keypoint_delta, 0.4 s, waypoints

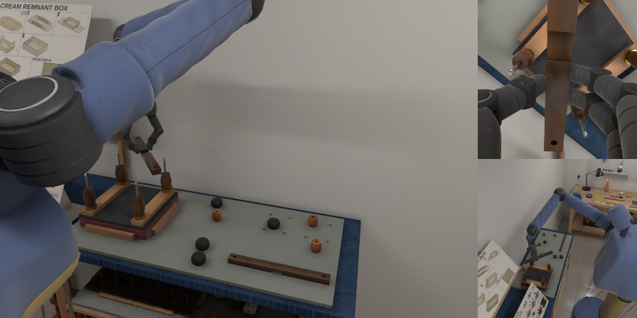R -324 521 1247, -1 100 -2, -91 -2 -41, 22, tips 0 -23 176, 15 22 177, -15 22 177. Base. Camera 801, 0 41 91, 100 -1 0

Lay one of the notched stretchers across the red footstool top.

R460518508486500495514500505t500519492i500483494m500484495 B500500501
